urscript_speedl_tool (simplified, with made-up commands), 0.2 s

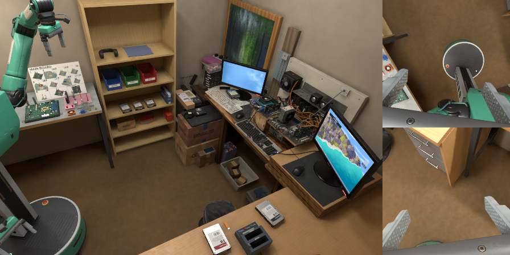R -701 1098 477, 50 85 -16, -31 0 -95, 110. L -658 481 1168, 0 100 0, -11 0 -99, 110. Base. Camera 2068, 3 64 77, 100 -5 0

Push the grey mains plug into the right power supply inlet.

right: speedl(in_tool([0.001, -0.002, 0.000, 0.00, 0.00, 0.00]), a=5)
right: rq_move(0)
left: speedl(in_tool([0.002, -0.003, 0.001, 0.00, 0.00, 0.00]), a=5)
left: rq_move(0)
set_base([0.078, 0.025, 0.04])
